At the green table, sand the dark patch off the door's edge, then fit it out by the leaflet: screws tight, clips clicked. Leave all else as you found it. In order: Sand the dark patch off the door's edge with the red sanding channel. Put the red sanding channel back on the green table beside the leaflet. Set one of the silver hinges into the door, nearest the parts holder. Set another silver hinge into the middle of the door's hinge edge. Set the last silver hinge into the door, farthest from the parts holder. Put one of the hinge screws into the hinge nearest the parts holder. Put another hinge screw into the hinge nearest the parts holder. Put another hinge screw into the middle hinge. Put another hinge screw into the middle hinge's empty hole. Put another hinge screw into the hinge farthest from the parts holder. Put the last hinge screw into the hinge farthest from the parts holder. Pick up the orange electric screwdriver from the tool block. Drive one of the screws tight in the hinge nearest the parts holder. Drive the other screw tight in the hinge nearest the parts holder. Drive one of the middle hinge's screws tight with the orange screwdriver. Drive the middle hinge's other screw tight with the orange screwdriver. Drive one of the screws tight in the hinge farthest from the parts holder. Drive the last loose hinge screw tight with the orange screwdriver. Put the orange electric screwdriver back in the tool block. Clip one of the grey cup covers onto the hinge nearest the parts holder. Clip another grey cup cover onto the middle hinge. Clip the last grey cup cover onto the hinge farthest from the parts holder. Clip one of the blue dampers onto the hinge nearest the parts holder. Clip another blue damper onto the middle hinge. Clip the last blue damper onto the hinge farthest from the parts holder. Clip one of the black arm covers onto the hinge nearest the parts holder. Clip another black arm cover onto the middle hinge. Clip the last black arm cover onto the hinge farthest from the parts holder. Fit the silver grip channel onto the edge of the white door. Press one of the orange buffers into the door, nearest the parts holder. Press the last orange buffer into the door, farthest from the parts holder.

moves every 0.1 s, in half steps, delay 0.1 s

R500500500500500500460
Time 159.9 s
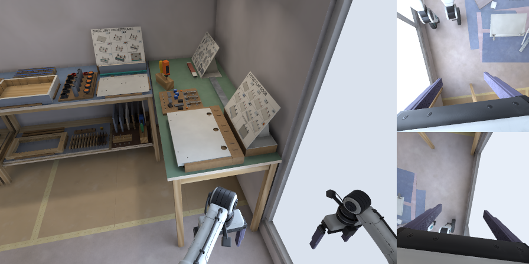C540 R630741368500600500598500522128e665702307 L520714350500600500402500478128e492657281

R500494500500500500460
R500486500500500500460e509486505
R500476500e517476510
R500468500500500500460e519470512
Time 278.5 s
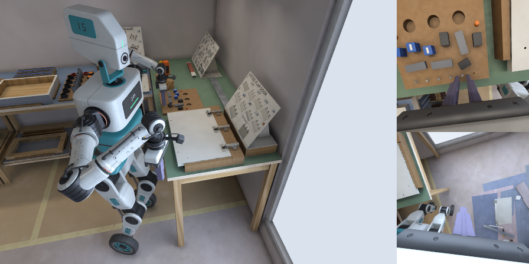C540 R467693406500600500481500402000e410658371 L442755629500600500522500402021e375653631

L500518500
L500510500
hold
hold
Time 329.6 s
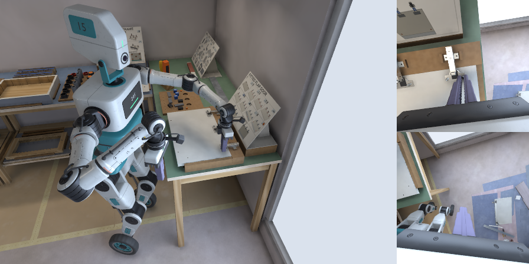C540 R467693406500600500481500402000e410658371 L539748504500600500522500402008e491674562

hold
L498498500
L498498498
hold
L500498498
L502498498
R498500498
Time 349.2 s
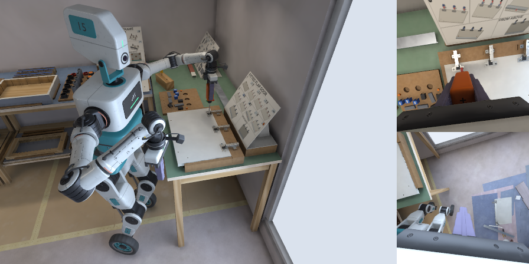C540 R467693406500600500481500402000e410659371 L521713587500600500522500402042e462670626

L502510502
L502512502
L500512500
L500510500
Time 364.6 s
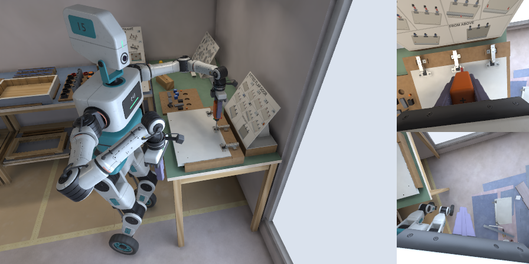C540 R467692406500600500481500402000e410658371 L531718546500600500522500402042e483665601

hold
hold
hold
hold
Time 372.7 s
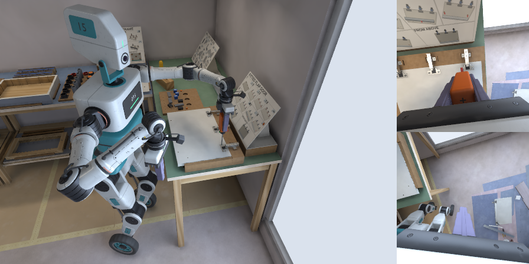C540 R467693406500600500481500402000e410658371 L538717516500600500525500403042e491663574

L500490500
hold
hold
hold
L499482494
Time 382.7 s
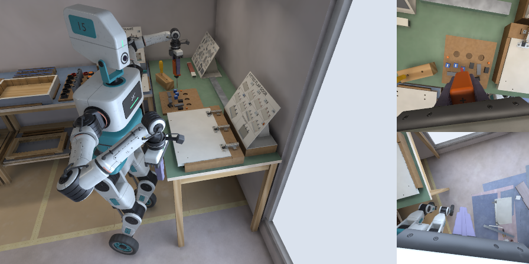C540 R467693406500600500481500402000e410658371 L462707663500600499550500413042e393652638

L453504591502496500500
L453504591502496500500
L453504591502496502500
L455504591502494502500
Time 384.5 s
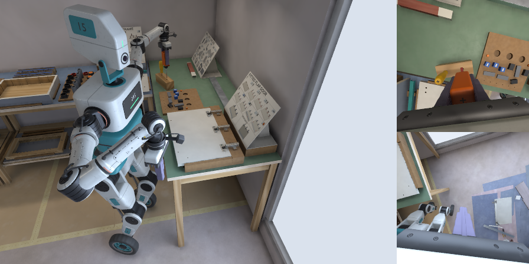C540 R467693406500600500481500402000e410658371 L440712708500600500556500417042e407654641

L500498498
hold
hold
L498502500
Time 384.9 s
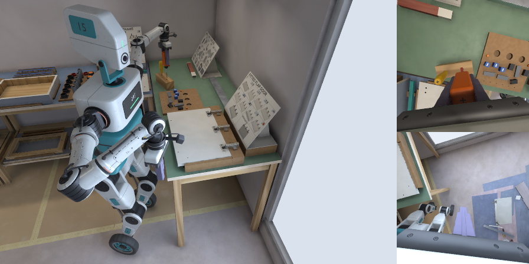C540 R467693406500600500481500402000e410658371 L440712708499600500556500417042e407654641

L498506498
L498508498
L498510498
L500510500
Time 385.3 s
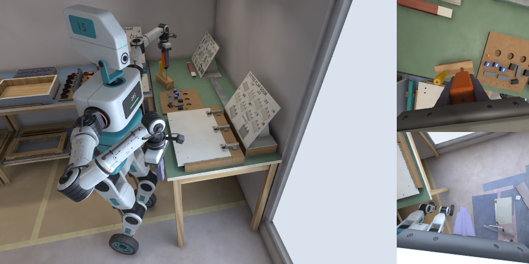C540 R467693406500600500481500402000e410658371 L440715708499600500556500417042e406655641

L500508500
L502508498
L500506498
hold
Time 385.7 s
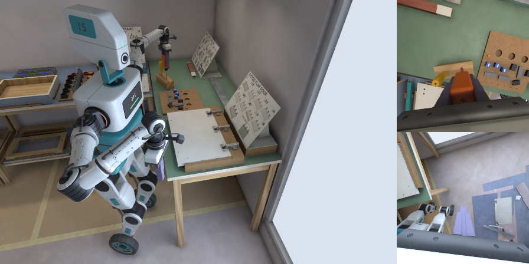C540 R467693406500600500481500402000e410658371 L440717708499600500556500417042e405655641

hold
hold
hold
L500518500
L500538500
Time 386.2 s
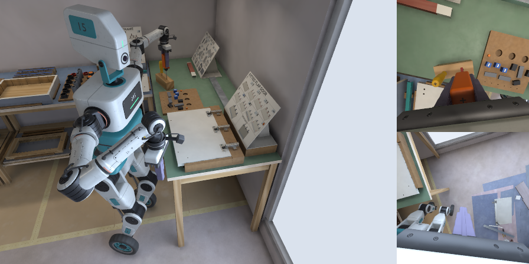C540 R467693406500600500481500402000e410658371 L440719708499600500556500417042e405656641

L500546500
L500544500
L500536498
L500526498
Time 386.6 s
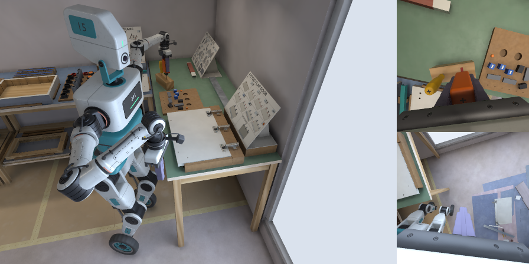C540 R467693407500600500481500402000e410658371 L440729708499600500556500417042e405659641

L500512500
hold
hold
L500498498
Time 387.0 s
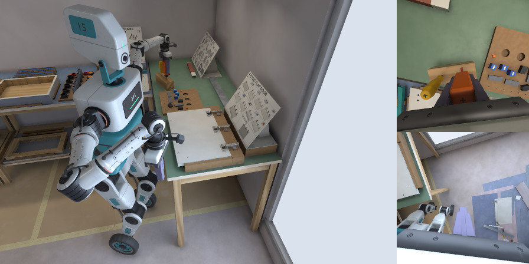C540 R467693406500600500481500402000e410658371 L440731708499600500556500417042e405660642

L500500498500500500520
hold
hold
hold
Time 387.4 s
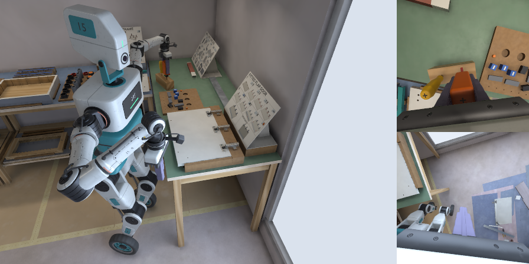C540 R467693406500600500481500402000e410658371 L440731708499600500556500417045e405659642

hold
hold
hold
hold
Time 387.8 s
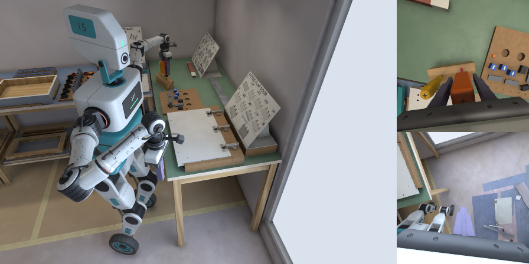C540 R467693406500600500481500402000e410658371 L440731708499600500556500417062e405660642

L485492490
L467484477e445498492
L448476465e422490482
L443476454500500498511e411482473
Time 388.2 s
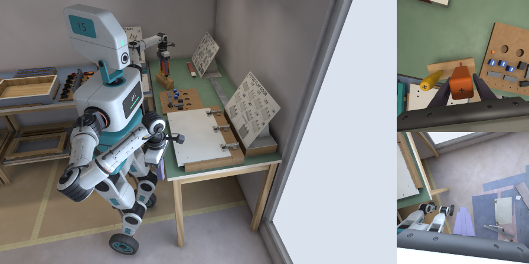C540 R467693406500600500481500402000e410658371 L433728703499600500556500417062e394658639

L465488437498506500500e420490470
L500502422498512500500
R500500500 L527516413498516500500
R500500500 L539522413498518500500
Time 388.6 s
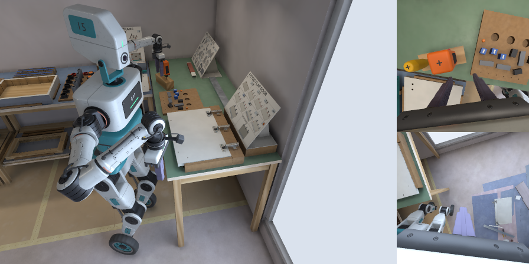C540 R467693406500600500481500402000e410658371 L431728687500600500549501413062e379656633

L543528415498518500500
L543530415498518498500e489508495
L543532415498518498500e492514497
L543536417500518500500
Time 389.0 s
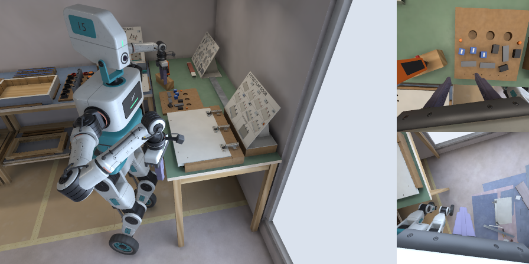C540 R467693406500600500481500402000e410658371 L441734668500600500537500407073e375657632

L544538419498518500500
L542540421498516498500
L535544434498514498500
L527544449498512500500e521514512
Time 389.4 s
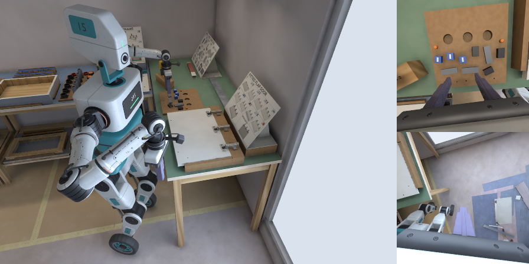C540 R467693406500600500481500402000e410658371 L449743651500600500525500403073e379658633

L515540470
L507530489500502498500
L502516498
hold
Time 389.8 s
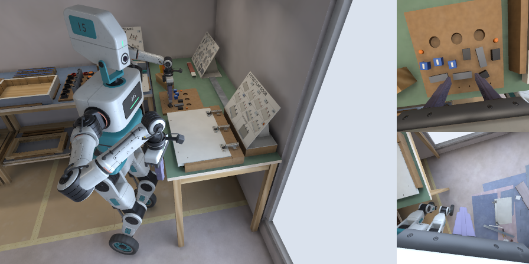C540 R467692406500600500481500402000e410658371 L451750647500600500522500402073e381659635

L500500500
L500500500
L500502500
L498518502
L498536502
L498540502
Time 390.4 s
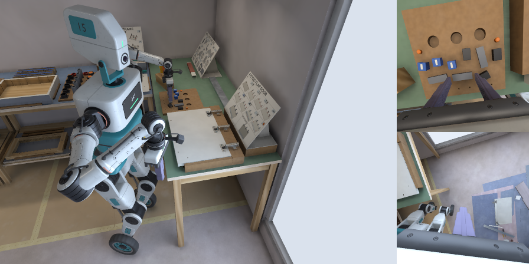C540 R467693406500600500481500402000e410658371 L451754647500600500522500402073e382660635

L498532502
L498518500e502506502
Le500508500
L500500500
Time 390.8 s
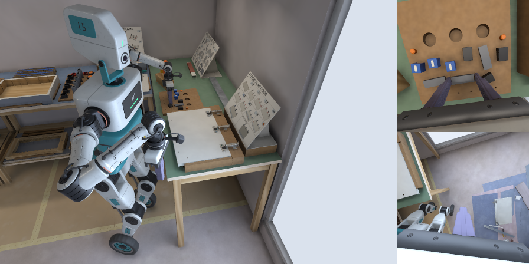C540 R467692406500600500481500402000e410658371 L451759647500600500522500402073e383661636

L500500500500500500460
L500498500500500500460
L500500500500500500460
hold
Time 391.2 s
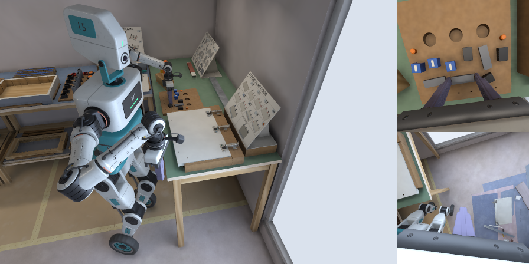C540 R467693406500600500481500402000e410658371 L451759647500600500522500402067e383661636

L500500500500500500490
L500500500500500500490
L500500500500500500490
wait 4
L500478500
L504456498
L518444484
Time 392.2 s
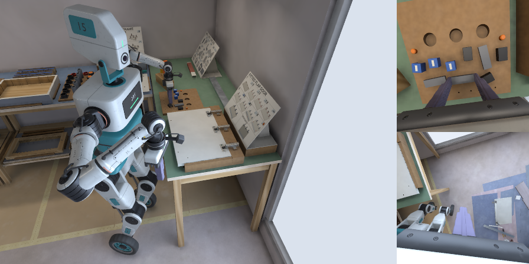C540 R467692406500600500481500402000e410658371 L451755647500600500522500402067e382660635

L537444470e515498506
L561458453e542506518
L578476441e565510525
L584486437e581510526
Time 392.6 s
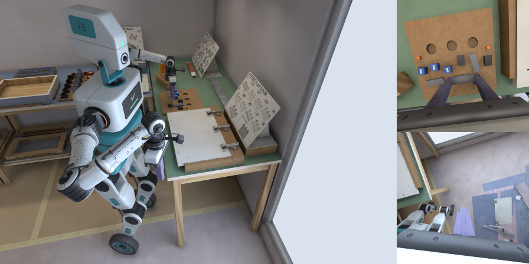C540 R467692406500600500481500402000e410658371 L461745639500600500522500402067e391660638

L584486437e587510521
L584486437e590512517
L582488435
L584492435
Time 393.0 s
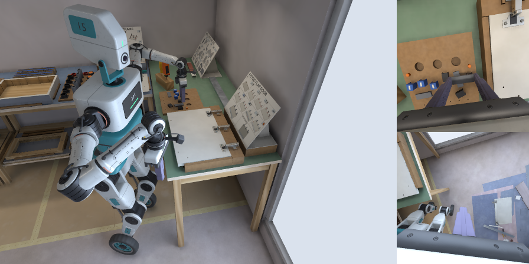C540 R467692406500600500481500402000e409657371 L480742625500600500522500402067e411662642

L584494437
L584494437
L584496435
L584496435
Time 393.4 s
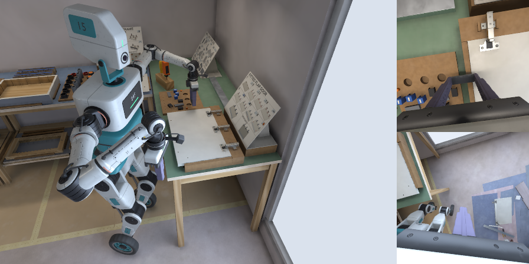C540 R467693406500600500481500402000e409658371 L499740610500600500522500402067e434664640

L582498437
L576500442
L565504451
L541514468
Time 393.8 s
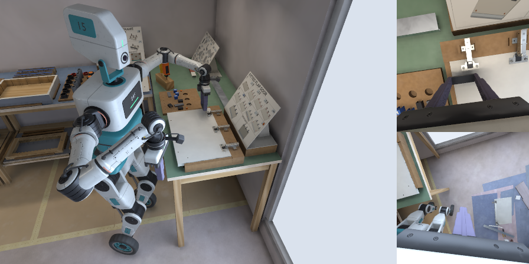C540 R467693406500600500481500402000e409658371 L516740596499600500522500402067e453666632

L521522486
L508516497
hold
hold
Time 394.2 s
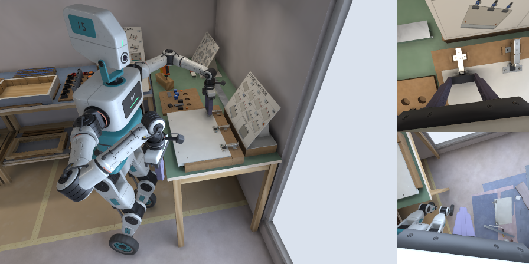C540 R467692406500600500481500402000e409657371 L521744593500600500522500402067e456667630

hold
hold
hold
L498500500
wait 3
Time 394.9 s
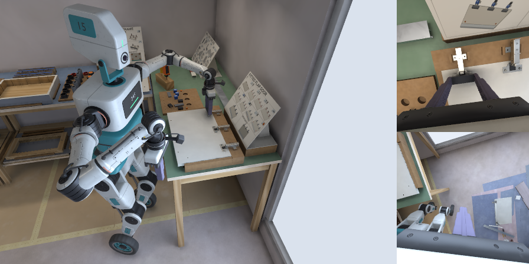C540 R467693406500600500481500402000e409658371 L520743593500600500522500402067e455667630

L500508500
L500516500
L500518500
L500518500
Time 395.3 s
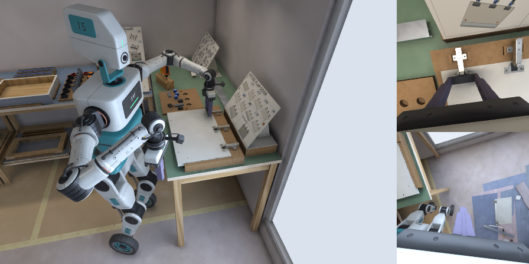C540 R467693406500600500481500402000e409658371 L520746593500600500522500402067e456668630

L500520500
L498518500
L500518500
L498526500
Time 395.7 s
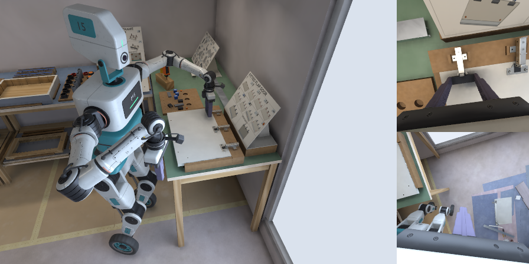C540 R467692406500600500481500402000e409657371 L520749593500600500522500402067e456668630

L498532500
L498538500
R504500502
L498540500
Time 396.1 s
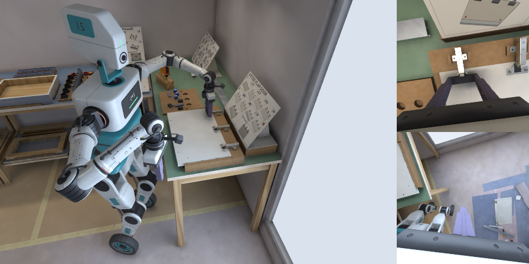C540 R466693406501600500481500402000e409657371 L520749593501600500522500402067e456668630

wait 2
L498520500
L498504500
L498502498
L498500500500500500511
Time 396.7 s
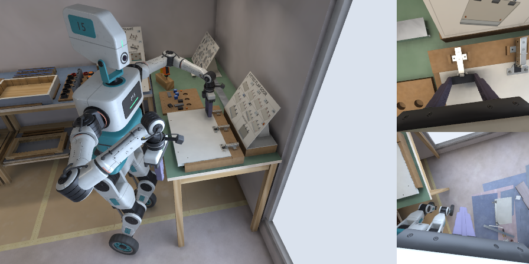C540 R467693406500600500481500402000e409658371 L520749593500600500522500402067e456669630

R500500500
hold
hold
L500500500
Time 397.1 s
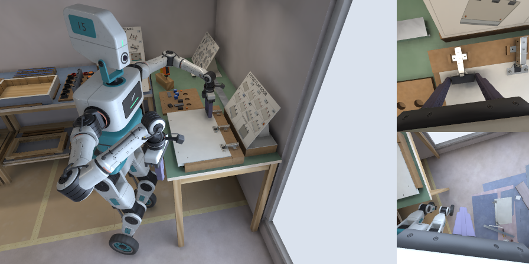C540 R467692406500600500481500402000e409658371 L520749593500600500522500402078e456668630

hold
hold
L500480500
L498460502500500500503
L482452518
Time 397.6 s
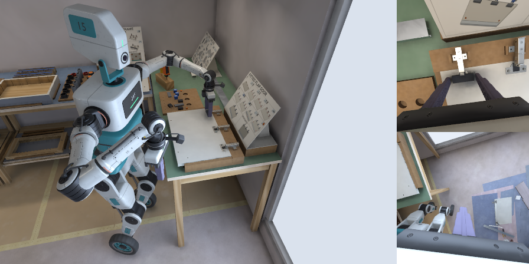C540 R467693406500600500481500402000e410658371 L520744594500600500522500402078e455667630

L464458536
L446476556500498500500
L435492567500498502503
L431500570500498502503
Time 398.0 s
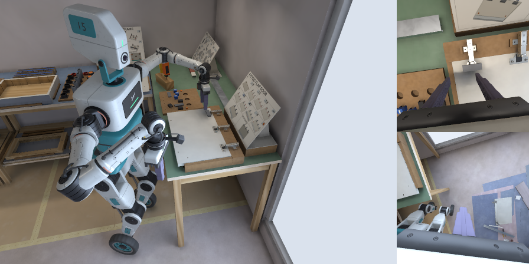C540 R467693406500600500481500402000e409658371 L509738605500600500523500403078e441665637

L431500570500498500503
L429502572500498500500e412494521
Re502502500 L429502572500498502500e415500513
L431504570500498502500
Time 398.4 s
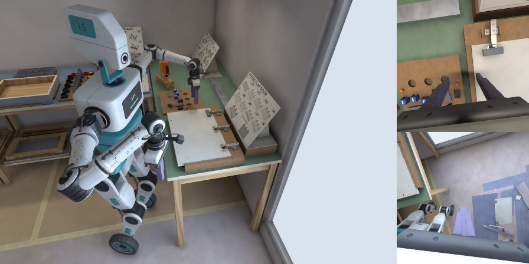C540 R467693406500600500481500402000e410658371 L493739621500600500524500403081e421663642

L431506570
L429506572500498502500
L429506572
L429508572500498500500e428498490
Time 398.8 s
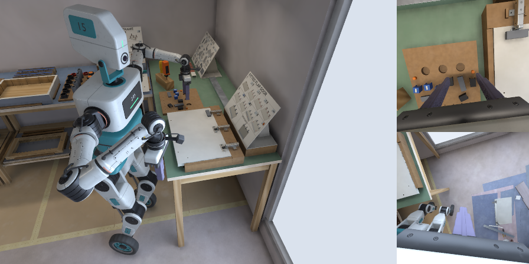C540 R467693406500600500481500402000e410658371 L475740639500600500525500403081e403661641

L431510572500496500500e432504487
L431510570
L431512570
L431512570502498502500
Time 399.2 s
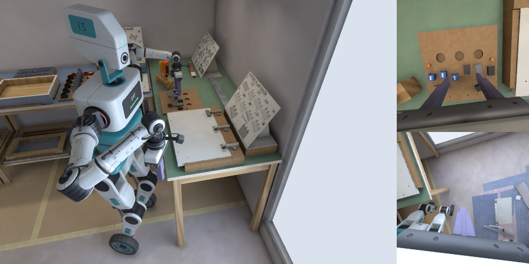C540 R467693406500600500481500402000e410658371 L462742653500600499527499404081e390661638

L433512569e458500484
L440518561500498500500e468506487
L453526547e481504492
L473530529e492506497
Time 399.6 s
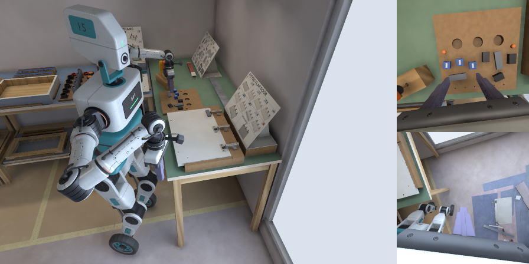C540 R467693406500600500481500402000e410658371 L449746666500600499528499404081e383661636

L491528511
L498518502
hold
hold
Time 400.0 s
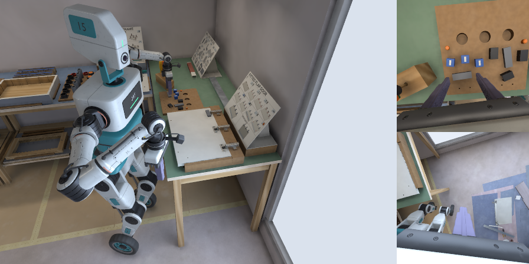C540 R467693406500600500481500402000e410658371 L448750667500600500528500404081e383662636

hold
L500518502
L498536502
L498538502
L498532502
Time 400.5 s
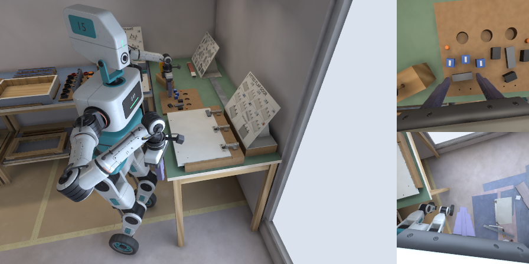C540 R467693406500600500481500402000e410658371 L447755668500600500528500404081e384663636

L498518502
hold
hold
L500500498500500500460
L500500500500500500460
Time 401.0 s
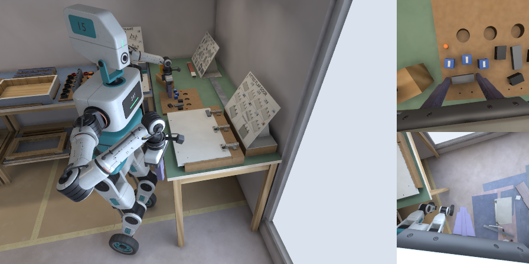C540 R467693406500600500481500402000e410658371 L447759668500600500528500404081e385664636

L500500500500500500460
hold
L500500500500500500460
L500500500500500500490
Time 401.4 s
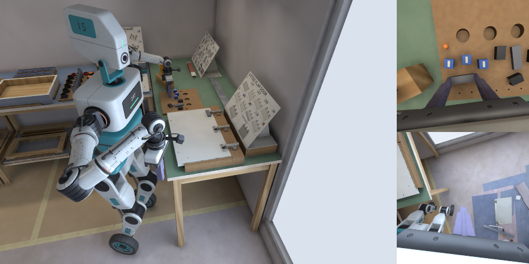C540 R467693406500600500481500402000e410658371 L447759668500600500528500404067e385664636

L500500500500500500490
L500500500500500500490
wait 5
L500480500e492502497
L502458498e485498496
L512444483
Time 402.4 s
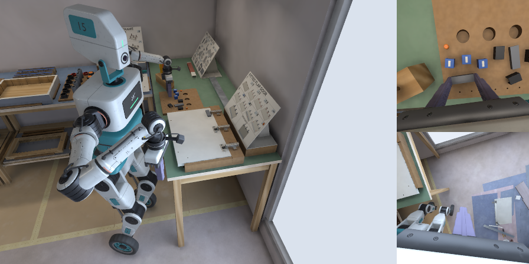C540 R467693406500600500481500402000e410658371 L447754668500600500528500404067e383664636

L526444463
L544462439
L556482422500502500500e523498510
L560490417e534502513
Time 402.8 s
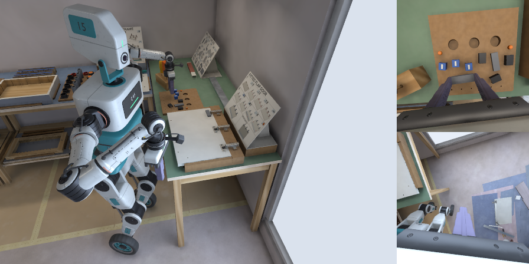C540 R467693406500600500481500402000e410658371 L456745655500600501528501404067e385661637

L560492417e538502514
L559492415498502500500e546506515
L560490417
L560492417
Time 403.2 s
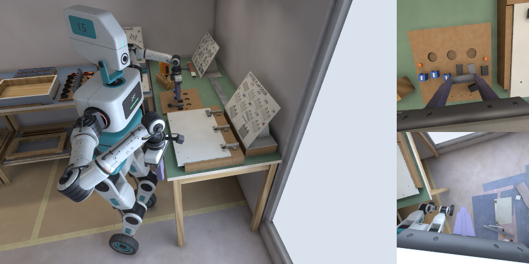C540 R467693406500600500481500402000e410658371 L469743637500600501527501404067e396662640

L560492417
L560492417500502500500
L560494417
L560494417
